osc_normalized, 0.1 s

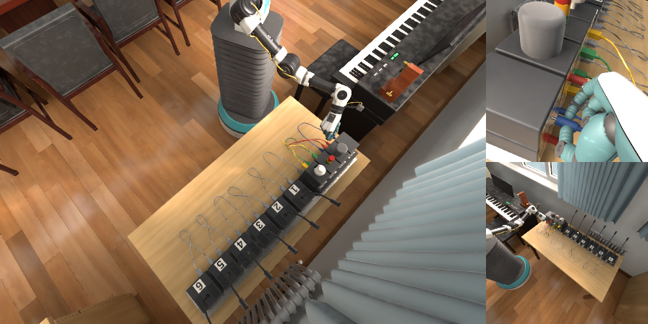R 642 -463 115, 40 -17 -90, -38 -92 0, 1, tips 17 35 106, 18 57 108, 7 45 62, -10 43 55, -22 42 51. Base. Camera 424 -1135 1199, -14 32 -94, 92 39 0

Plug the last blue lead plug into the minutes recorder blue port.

[-0.005, 0.001, 0.002, 0.000, 0.000, 0.000, 0.87, 0.000, -0.014, 0.000, 0.000, 0.014, 0.001, 0.000, 0.000, 0.000, 0.000, 0.000, 0.000, 0.000, 0.000, 0.000, 0.000, 0.000, 0.000]
